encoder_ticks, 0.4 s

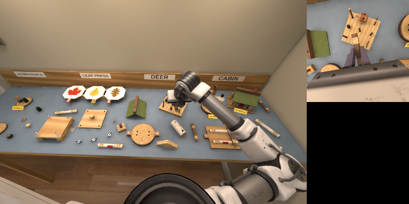R joints 59 75 -77 126 -111 91 40, 711 47 112, 38 15 -91, 37 -93 0, 16. Torso joints 669. Base. Camera 247 23 600, 66 20 -73, 29 -96 0
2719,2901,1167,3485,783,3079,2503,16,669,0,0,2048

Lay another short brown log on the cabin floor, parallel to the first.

2907,2882,1171,3533,824,3074,2402,9,669,0,0,2048
